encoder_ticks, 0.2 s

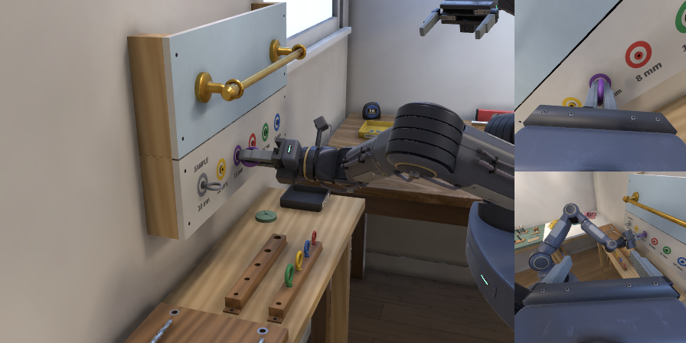R joints -21 -49 -15 113 23 73 127, 223 -210 458, 53 77 -35, 82 -58 -2, 110. L joints 3 61 42 99 9 -62 76, 649 -56 230, 96 -27 0, -19 -68 -71, 9. Torso joints 474. Camera 519 1079 638, 9 -93 -36, -100 -9 -3
1813,1490,1881,3329,2307,2882,3496,110,2080,2743,2521,3177,2145,1345,2916,9,474

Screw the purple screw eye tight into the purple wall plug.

1813,1490,1881,3328,2307,2882,3496,110,2006,2697,2410,3176,2165,1358,2713,1,474
